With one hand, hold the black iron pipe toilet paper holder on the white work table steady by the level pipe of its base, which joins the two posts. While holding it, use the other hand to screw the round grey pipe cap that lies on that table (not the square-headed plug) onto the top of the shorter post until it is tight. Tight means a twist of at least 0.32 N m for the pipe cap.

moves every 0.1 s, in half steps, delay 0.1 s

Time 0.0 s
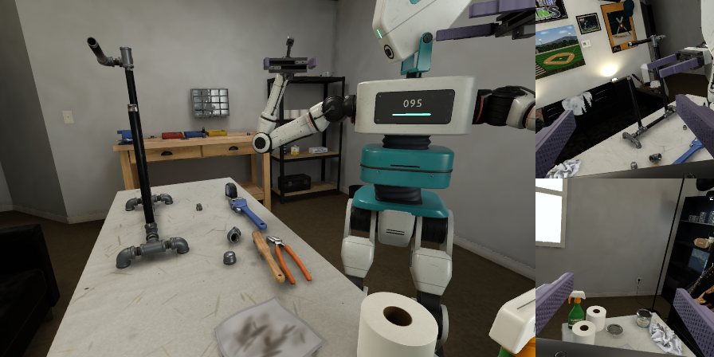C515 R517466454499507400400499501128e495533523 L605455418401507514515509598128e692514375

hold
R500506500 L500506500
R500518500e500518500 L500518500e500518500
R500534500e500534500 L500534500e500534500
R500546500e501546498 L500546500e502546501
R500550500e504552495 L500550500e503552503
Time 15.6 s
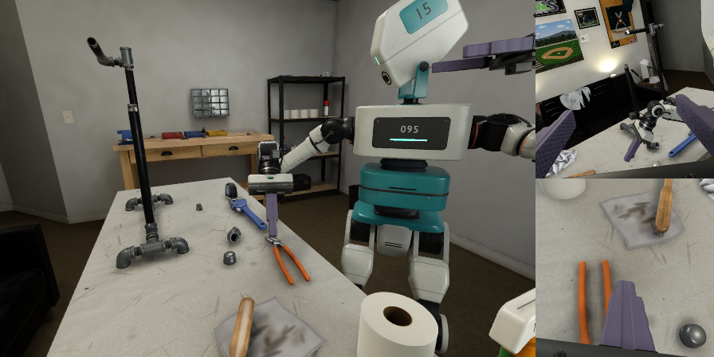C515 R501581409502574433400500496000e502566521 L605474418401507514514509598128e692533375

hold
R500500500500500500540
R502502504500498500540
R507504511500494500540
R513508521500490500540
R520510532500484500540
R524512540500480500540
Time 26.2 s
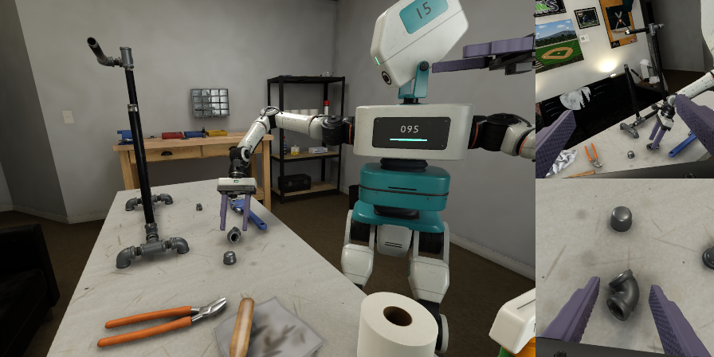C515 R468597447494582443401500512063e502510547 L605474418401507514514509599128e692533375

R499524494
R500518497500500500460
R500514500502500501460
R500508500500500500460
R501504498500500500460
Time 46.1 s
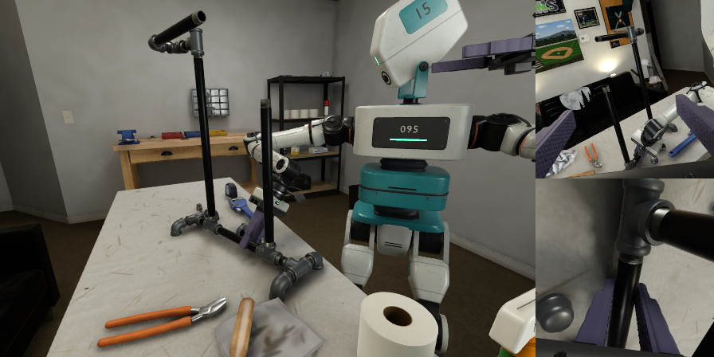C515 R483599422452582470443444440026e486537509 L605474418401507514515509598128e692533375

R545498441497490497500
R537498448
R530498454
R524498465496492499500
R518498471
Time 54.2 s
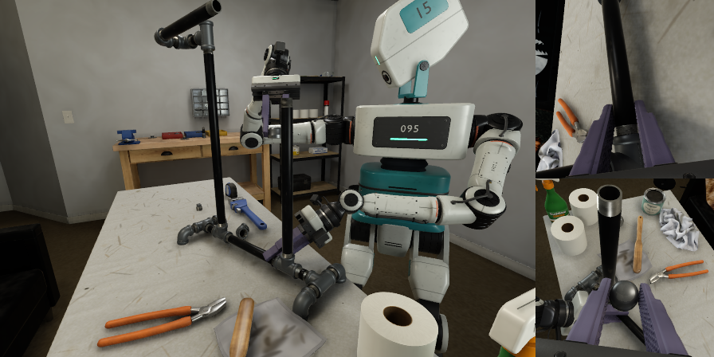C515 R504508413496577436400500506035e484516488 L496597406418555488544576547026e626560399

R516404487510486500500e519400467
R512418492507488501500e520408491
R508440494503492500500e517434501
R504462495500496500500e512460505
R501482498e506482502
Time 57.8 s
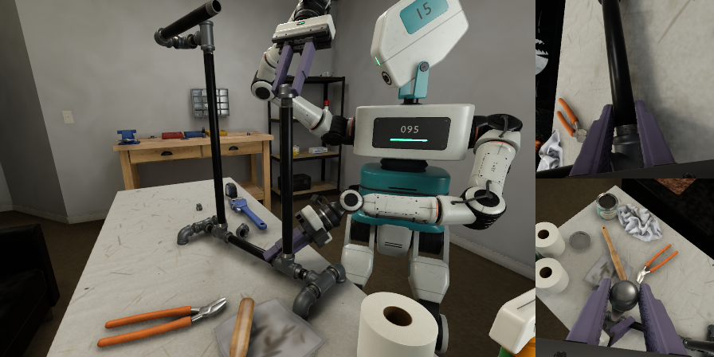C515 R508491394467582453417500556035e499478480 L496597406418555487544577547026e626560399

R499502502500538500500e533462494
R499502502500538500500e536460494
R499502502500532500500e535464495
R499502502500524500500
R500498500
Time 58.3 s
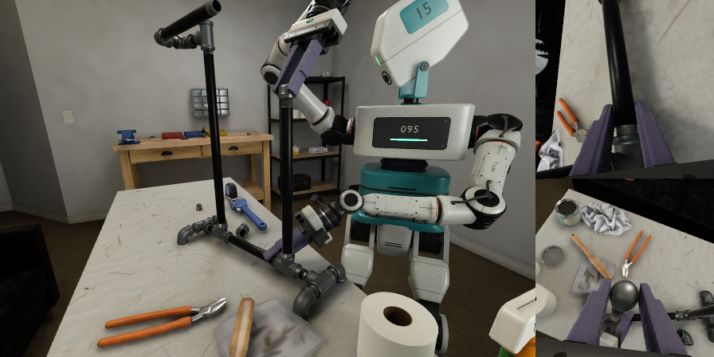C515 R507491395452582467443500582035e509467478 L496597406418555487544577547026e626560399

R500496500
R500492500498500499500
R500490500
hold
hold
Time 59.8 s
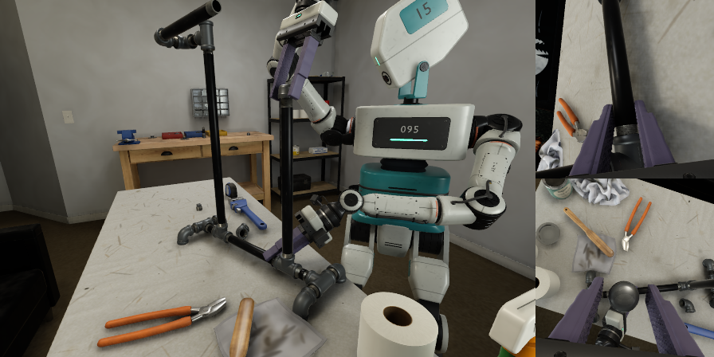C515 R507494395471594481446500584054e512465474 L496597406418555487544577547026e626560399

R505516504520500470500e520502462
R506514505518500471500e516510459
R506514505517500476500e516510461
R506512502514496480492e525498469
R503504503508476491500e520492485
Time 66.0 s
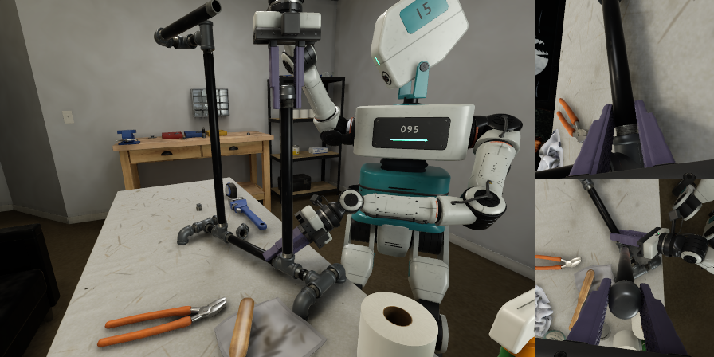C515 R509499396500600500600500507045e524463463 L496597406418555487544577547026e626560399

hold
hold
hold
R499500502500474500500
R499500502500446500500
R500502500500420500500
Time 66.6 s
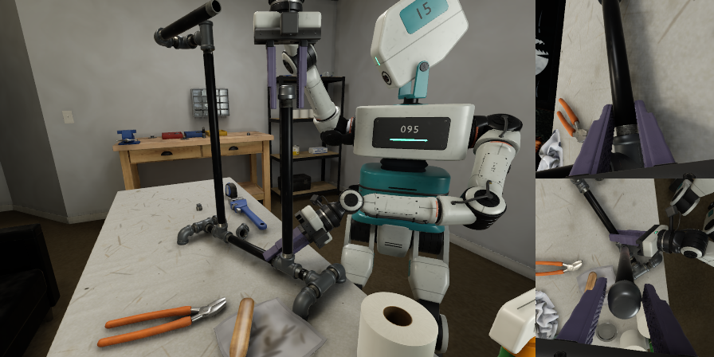C515 R509499396500600500598500519046e523463463 L496597406418555487544577547026e626560399

R500502497500400500500
R498500499500392500500
R500500500500392500500
R500500500500392500500
R500500500500390500500
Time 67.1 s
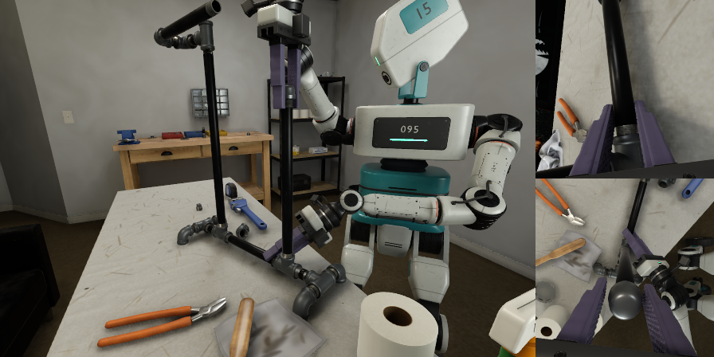C515 R509499396500600500542500591046e520466462 L496597406418555487544577547026e626560399

R500500500500390500500e494504501
R500502500500392500500
R500500500500392500500e502500501
R500500500500392500500
R500498500500392500500e502498501
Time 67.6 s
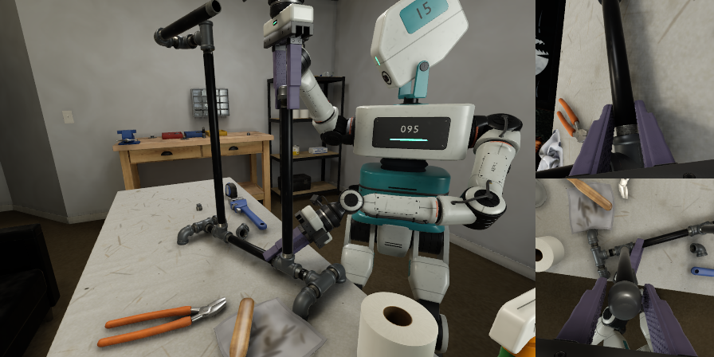C515 R509499396500600500452500588046e519467462 L496597406418555487544577547026e626560399

R498502499500390500500
R498500499500390500500e502500501
R500500500500392500500e503498503
R500500500498392499500e502498504
R500500500500390500500
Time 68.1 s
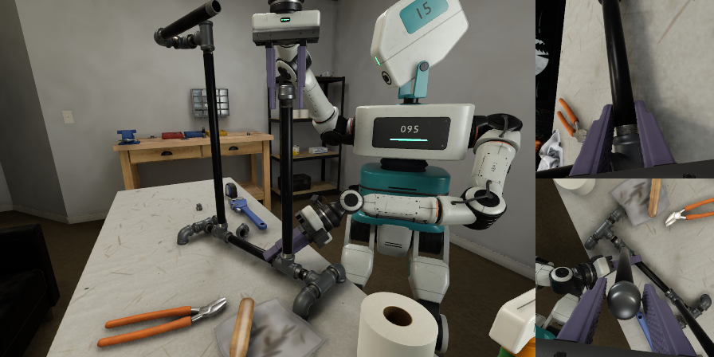C515 R509499396500600500400500493046e519466462 L496597406417555487544577547026e626560399

R500500500500390500500e500500500
R500500500500392500500
R500500500500392500500e502498501
R498502499500390500500
R500500500500390500500e502500501
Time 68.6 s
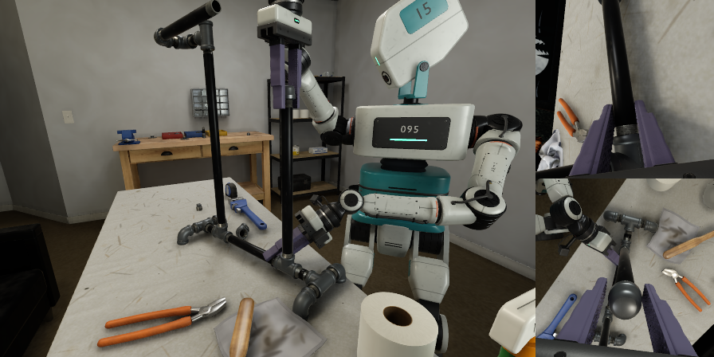C515 R509499396500600500456500410046e519467462 L496597406417555487544577547026e626560399

R499500502500392500500
R500500500500392500500e503498500
R498502499500392500500
R500500500500390500500e503498500
R500500500500394500460
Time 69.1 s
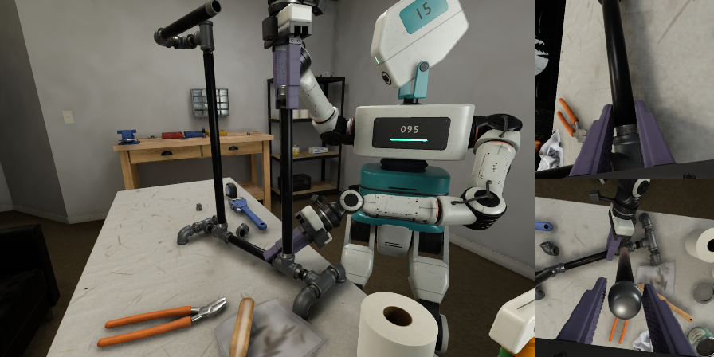C515 R509499396500600500555500416046e519467462 L496597406417555487544577547026e626560399

R500498500499412502460e502498501
R500500500500438500460
R500500500500488500500
R500502500500540500460
R500502500500578500490
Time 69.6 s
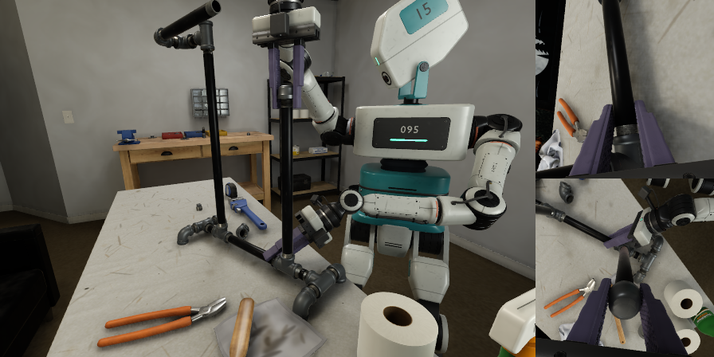C515 R509499396500600500588500452035e519466462 L496597406417555487544577547026e626561399

R498502499502600501490e512490505
R498502499500608500490
R500502500500610500500
R500502500500610500500
R500502500500608500500
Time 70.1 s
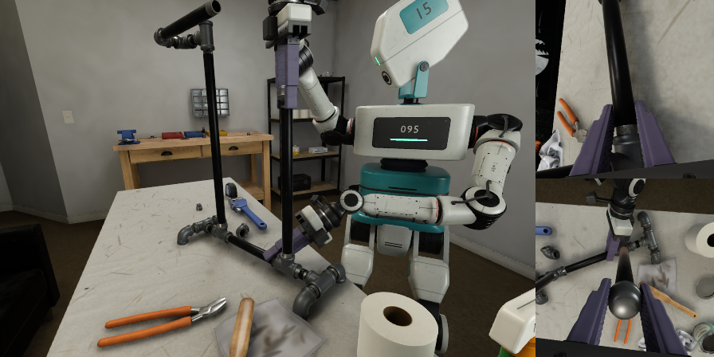C515 R509499396500600500521500402035e521464463 L496597406417555487544577547026e626560399

R500502500501608498500
R500502500501610498500
R500502500500610500500e498502499
R500502500500608500500
R500502500500608500500
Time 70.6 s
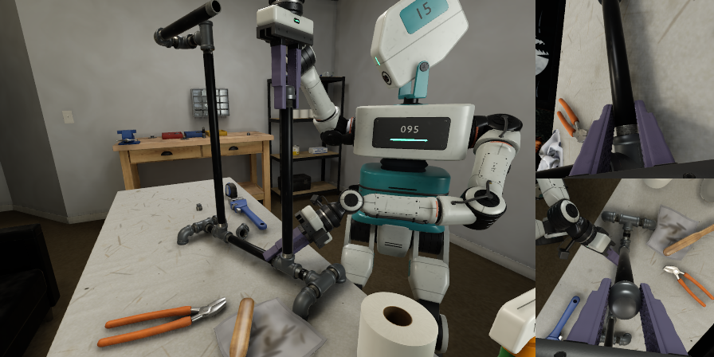C515 R509499396499600500420500440035e522464462 L496597406417555487544577547026e626561399

R500502500500610500500
R500502500498610499500e492504501
R500502500498610499500
R500502500498608499500
R500502500498608499500e494498501
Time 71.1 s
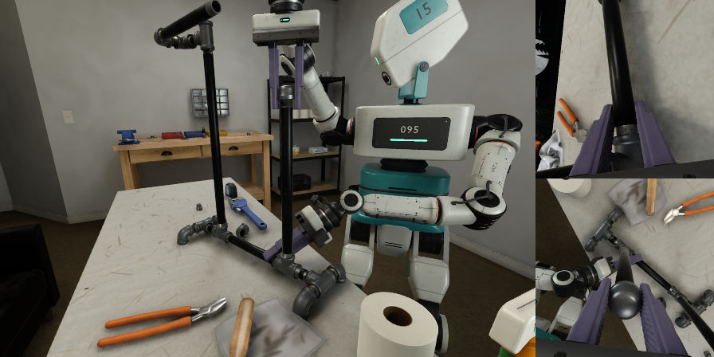C515 R509499396500600500408500539035e523463463 L496597406417555487544577547026e626561399

R500502500498610499500
R500502500498610499500e496500502
R500502500500610500500
R500502500500608500500e495500503
R500502500498608499500
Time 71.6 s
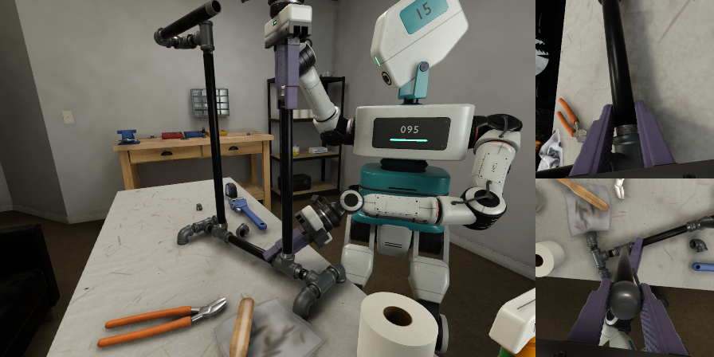C515 R509499396500600501477499597035e523464462 L496597406417555487544577547026e626561399

R498502499500610500500e496504502
R498502499500610500500
R500502500499610502500
R500502500499610502500e498498506
R498502499500606500511
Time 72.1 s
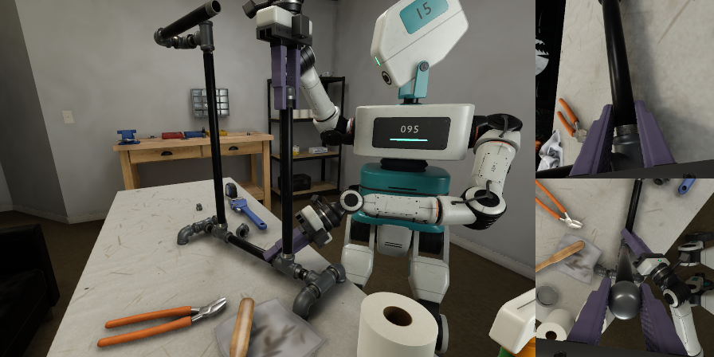C515 R509499396500600500579500562035e522464463 L496597406417555487544577547026e626560399

R498502499500588500500
R500502500499566502500
R498502499500536500500
R500498500500512500500
hold
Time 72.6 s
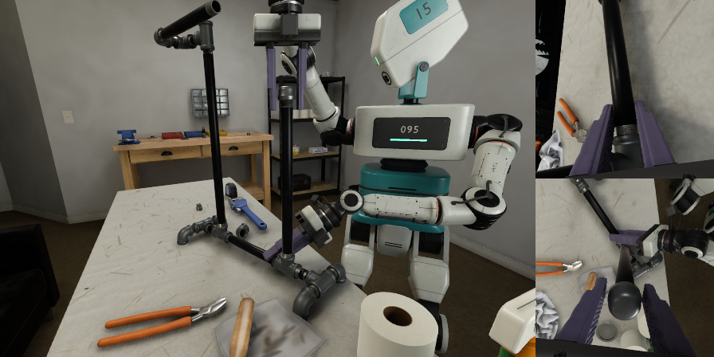C515 R509499396500600500600500506046e523463463 L496597406417555487544577547026e626561399

R500500500
hold
hold
hold
R500500500500474500500
R500500500500446500500
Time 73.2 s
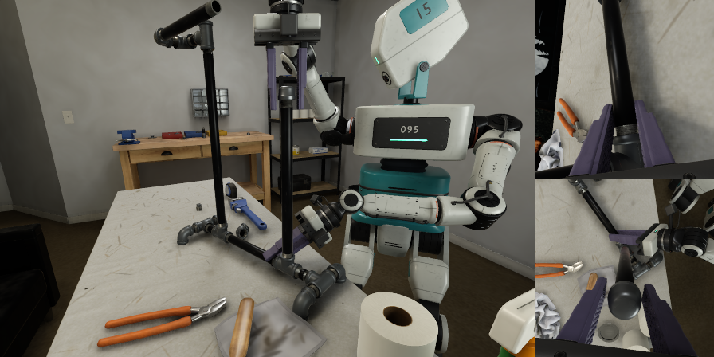C515 R509499396500600500599500513046e523463463 L496597406417555487544577547026e626561399

R500500500500420500500
R498500499500400500500
R497500500500392500500
R499500502500392500500
R500502500500392500500
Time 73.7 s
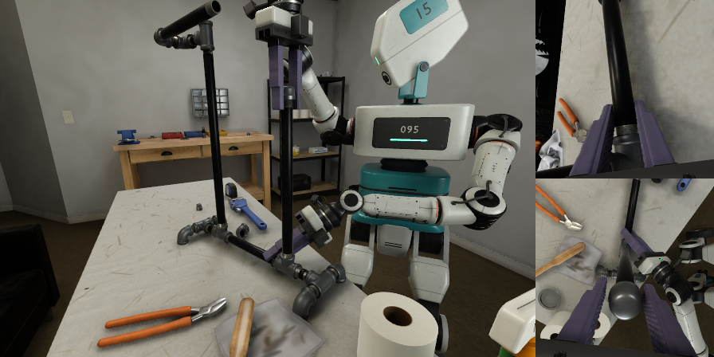C515 R509499396500600500559500580046e520465462 L496597406417555487544577547026e626561399

R501500498500392500500e496504499
R500500500500392500500
R500500500499390502500
R500502500500390500500e499502502
R500500500500392500500
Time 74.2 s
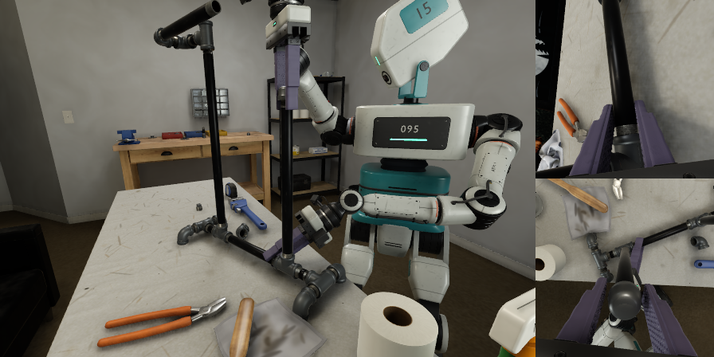C515 R509500396500600500452500587046e518467462 L496597406417555487544577547026e626560399

R500498500500392500500e504498501
R498500499500390500500
R501500498500390500500e502498501
R500502500500392500500
R500500500498392499500e500498503
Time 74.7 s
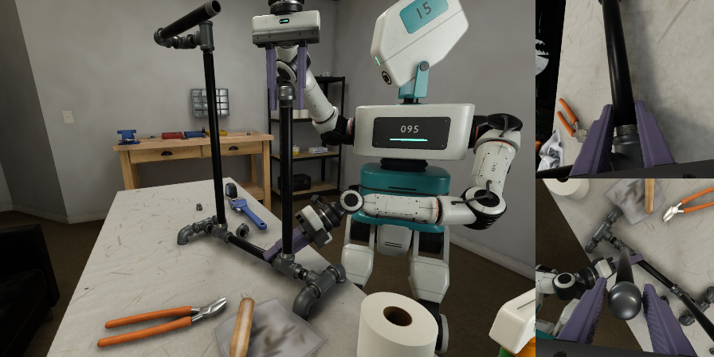C515 R509499396500600500400500503046e518467462 L496597406417555487544577547026e626560399

R497500500500390500500
R500498500500390500500e503500500
R500500500500392500500
R500500500500392500500e502498501
R500502500500390500500
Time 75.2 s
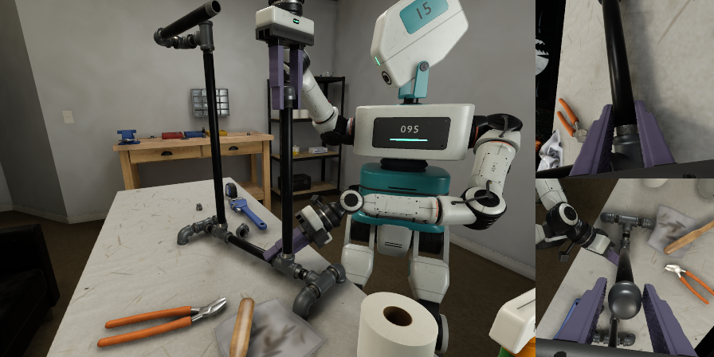C515 R509499396500600500438500421046e518467462 L496597406417555487544577547026e626560399

R501500498500390500500e503500500
R498500499500392500500
R500498500500392500500e502498501
R499502502500392500500
R500500500500390500500e502498501
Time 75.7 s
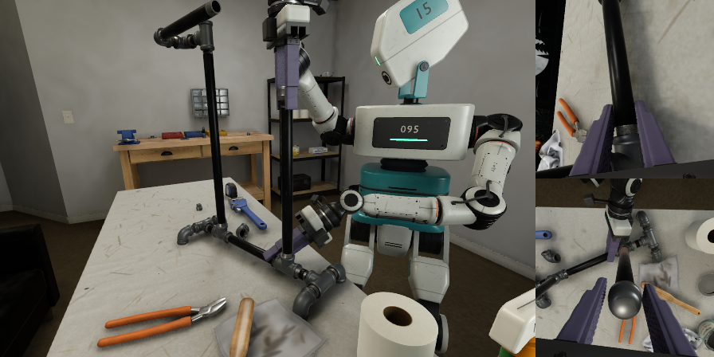C515 R509499396500600500546500411046e518467462 L496597406417555487544577547026e626560399

R500500500500394500460
R500500500500412500460e503498500
R500502500500438500460
R501500498500488500500
R500500500500540500500
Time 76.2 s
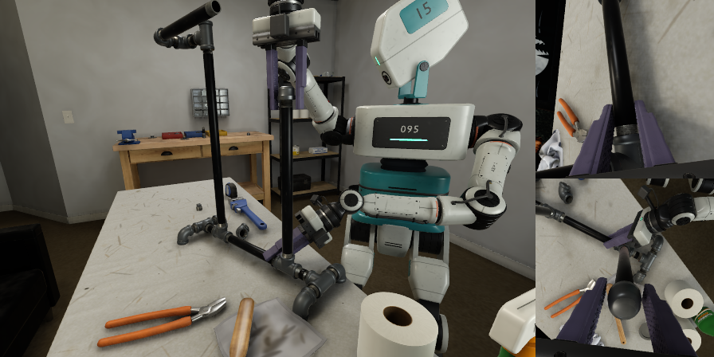C515 R509499396500600500590500456036e518467462 L496597406417555487544577547026e626560399

R500500500500578500490
R500500500500600500490e513490503
R500500500500608500490
R500500500500610500500
R500500500500608500500
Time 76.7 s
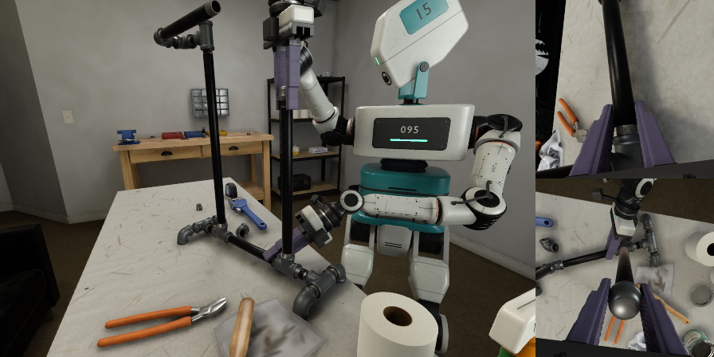C515 R509499396500600500531500405036e520465463 L496597406417555487544577547026e626561399

R500500500500608500500
R500500500501610498500
R500500500501610498500
R500500500500608500500e499498502
R500500500500608500500
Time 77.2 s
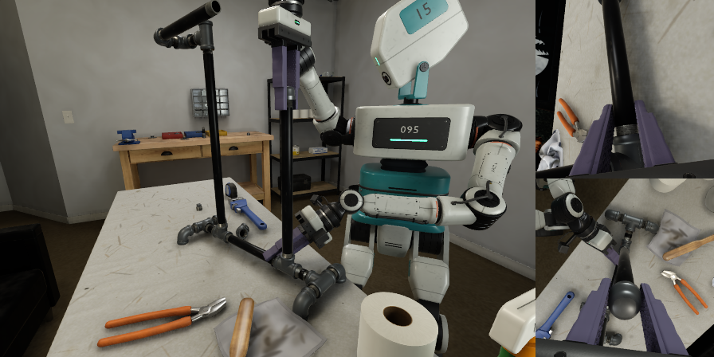C515 R509500396500600500427500432036e522464463 L496597406417555487544577547026e626561399

R500500500500610500500
R500500500500610500500e498502499
R500500500498610499500
R500500500498610499500e497502500
R500500500500608500500
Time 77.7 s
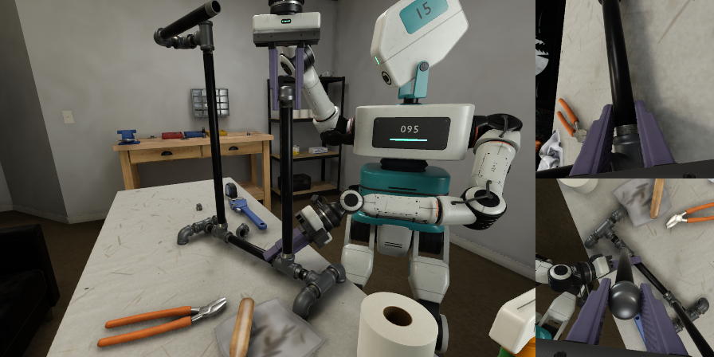C515 R509500396500600500404500529036e522464463 L496597406417555487544577547026e626560399

R500500500500608500500e497502500
R500500500498610499500
R500500500498610499500e496500502
R500500500500608500500
R500500500500608500500e499500502
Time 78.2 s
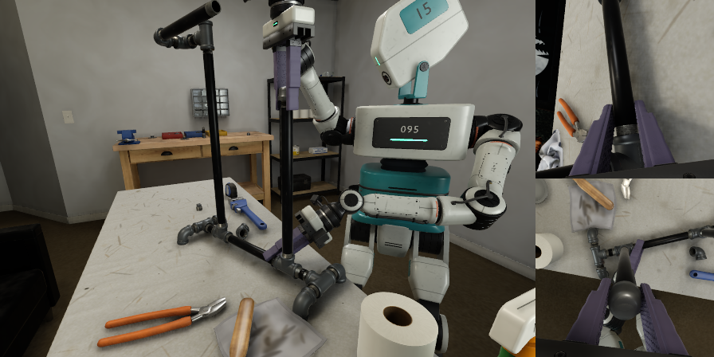C515 R509500396500600501476499597036e522464463 L496597406417555487544577547026e626561399

R500500500500610500500
R500500500500610500500
R500500500500610500500e497502503
R500500500500610500500
R500500500500608500500
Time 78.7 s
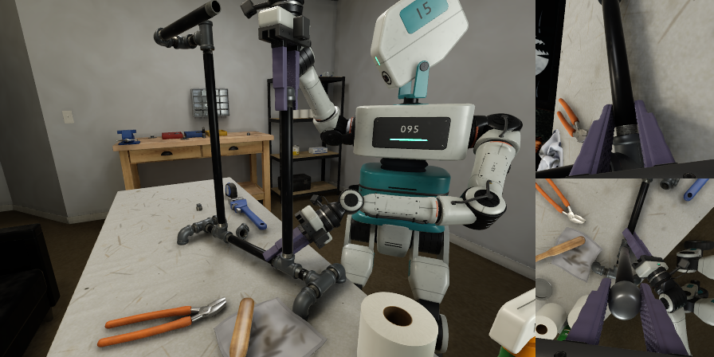C515 R509500396500600500572500569036e522463463 L496597406417555487544577547026e626560399

R500500500500606500510
R500500500500590500500
R500500500500566500500
R498500499500536500500
hold
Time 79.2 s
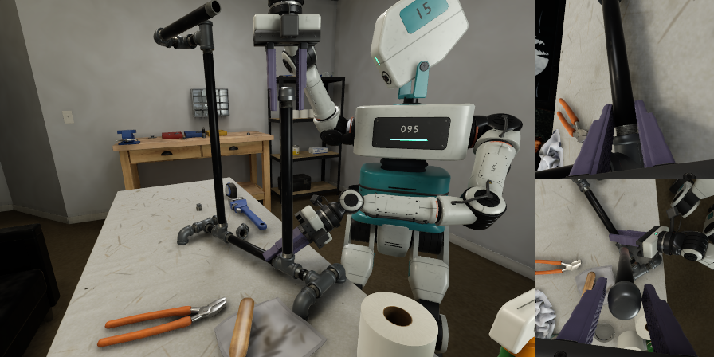C515 R509500396500600500600500505046e524462463 L496597406417555487544577547026e626560399

hold
hold
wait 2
R500500500500474500500
R500500500500446500500
R500500500500420500500
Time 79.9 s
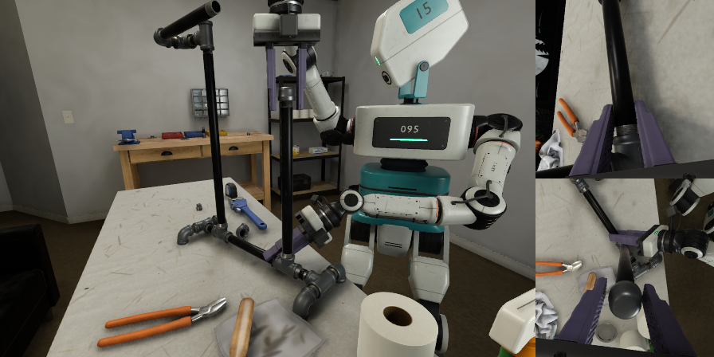C515 R509500396500600500598500519046e523463463 L496597406417555487544577547026e626560399

R500500500499400502500
R500502500500392500500
R500502500500392500500
R500500500500392500500e494506501
R499500502500392500500
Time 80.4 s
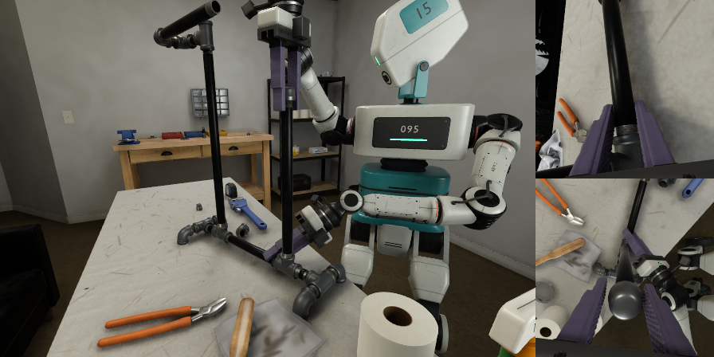C515 R509500396500600500542500591046e520465463 L496597406417555487544577547026e626560399

R500500500500390500500
R500500500500390500500
R500500500500392500500
R500500500500392500500e496504499
R498500499500392500500
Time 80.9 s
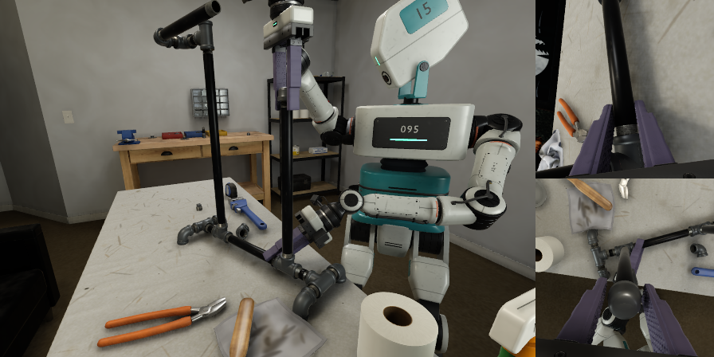C515 R509500396500600500452500587046e518467462 L496597406417555487544577547026e626560399

R500500500500390500500e502498501
R500502500500390500500
R500500500500392500500e502498501
R498500499500392500500
R500498500498390499500e502498501
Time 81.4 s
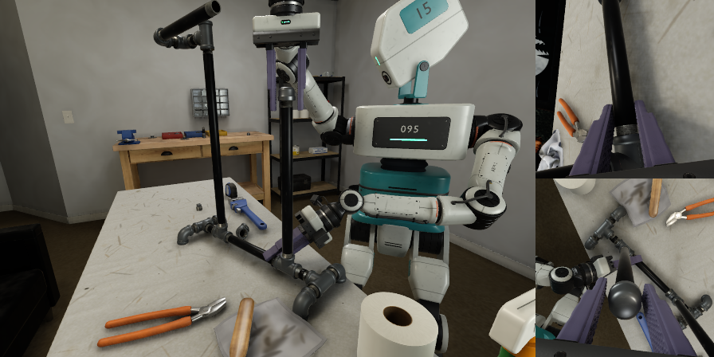C515 R509500396500600501400500503046e518467462 L496597406417555487544577547026e626560399

R500500500500390500500
R500500500500392500500e502498501
R500502500500392500500
R500500500500392500500e502500501
R500500500500390500500
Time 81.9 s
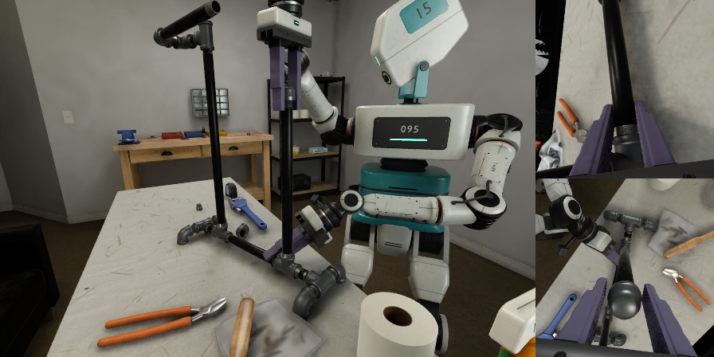C515 R509500396500600500447500415046e518467462 L496597406417555487544577547026e626560399

R500500500500390500500e503498500
R497502500500392500500
R500500500500392500500e503498500
R500500500500390500500
R500498500500394500460e501498498
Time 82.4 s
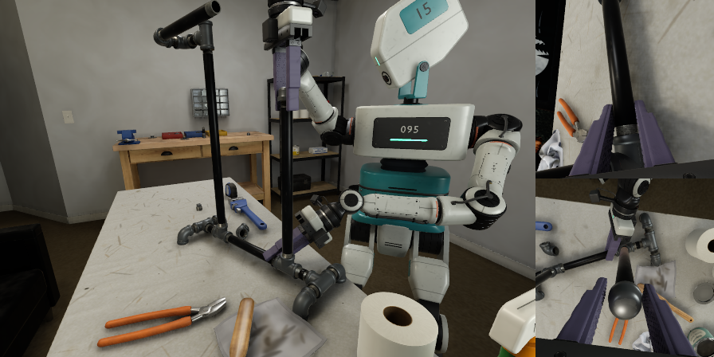C515 R509500396500600500555500416046e518467462 L496597406417555487544577547026e626561399

R500500500500412500460
R501500498499438502460
R500502500500490500460e504496501
R498502499500540500490
R500502500502578501490
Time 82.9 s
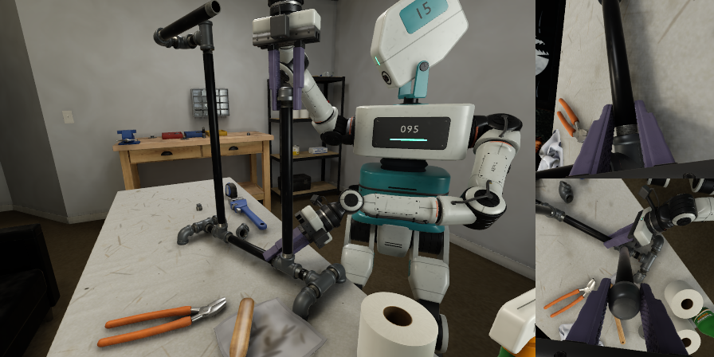C515 R509500396500600500587500451036e518467462 L496597406417555487544577547026e626560399

R500502500500600500490
R498502499500608500500
R498502499500610500500e512490502
R500502500500610500500
R500502500500608500500
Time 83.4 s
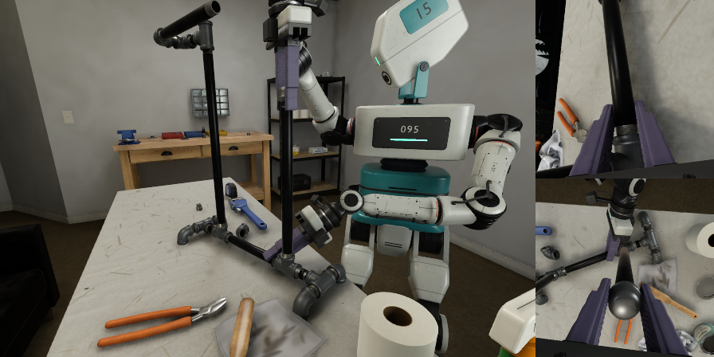C515 R509500396500600500510500401036e521465463 L496597406417555487544577547026e626560399

R500502500500608500500
R500502500500610500500
R500502500500610500500
R500502500498608499500e496502502
R500502500498608499500
